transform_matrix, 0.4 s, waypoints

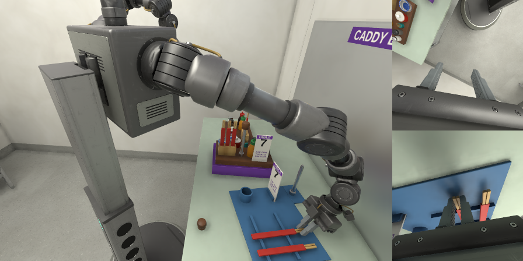R 347 -587 848, -35 25 -91, -59 -81 0, 12. L 409 239 1284, 0 0 -100, -86 51 0, 60. Base. Camera -209 -611 1507, 59 62 -51, 73 -69 0
right matrix: 0.730 -0.590 -0.345 0.347 -0.536 -0.808 0.247 -0.587 -0.424 0.004 -0.905 0.848; gripper: 0.012
left matrix: -0.507 -0.862 0.000 0.409 -0.862 0.507 -0.003 0.239 0.002 -0.002 -1.000 1.284; gripper: 0.060
base: 0.000 0.000 0.000

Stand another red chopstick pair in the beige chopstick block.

right matrix: 0.895 -0.335 -0.294 0.381 -0.212 -0.901 0.380 -0.546 -0.392 -0.278 -0.877 0.959; gripper: 0.000
left matrix: -0.507 -0.862 0.000 0.408 -0.862 0.507 -0.003 0.239 0.002 -0.002 -1.000 1.284
